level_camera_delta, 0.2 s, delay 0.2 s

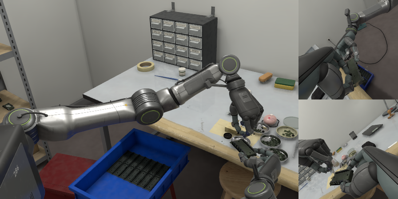R 286 718 813, -31 29 90, 94 0 33, 22, tips 18 29 148, 18 83 149, 8 54 75, -12 51 67, -26 49 60. L 272 686 882, 0 100 0, -39 0 92, 0, tips 21 -45 128, 22 -65 129, 8 -52 77, -12 -50 68, -26 -49 62. Camera 837, -4 51 86, 100 8 0

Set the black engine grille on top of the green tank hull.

R500500500500500500485t502521495i503478494m500499500r500500500l500500500 L511514467500506500501t501497498i501503499m500500501r500501500l500500500
